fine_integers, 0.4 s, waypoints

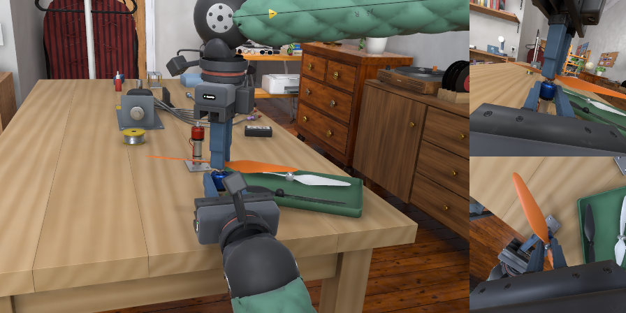R 930 83 112, 0 0 -100, 73 -69 0, 16. L 928 84 74, 97 -17 17, -18 -98 0, 28. Camera 350 353 341, 84 -43 -33, -44 -90 4
93021,8295,11179,28865,12397,35,1565,92780,8359,7440,19349,-1691,22894,2774

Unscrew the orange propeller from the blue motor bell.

92947,8323,11320,28923,12280,24,2701,92812,8464,7471,19368,-1730,22949,0
